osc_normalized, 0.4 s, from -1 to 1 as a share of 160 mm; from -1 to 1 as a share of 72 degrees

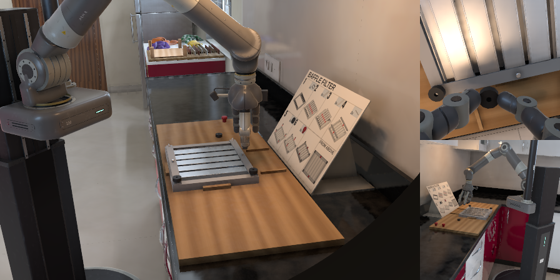R 576 272 121, -1 3 -100, -41 91 3, 19, tips 0 -23 176, 30 94 177, 0 19 178, -30 95 176. Base. Camera 1110 -828 586, -48 80 -36, 86 50 -3

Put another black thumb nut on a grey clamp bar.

[-0.409, 0.493, 0.013, 0.000, 0.000, 0.488, 0.95, 0.000, 0.000, 0.000, 0.000, 0.000, 0.000, 0.000, 0.000, 0.000, 0.000, 0.000, 0.000, 0.000, 0.000, 0.000]
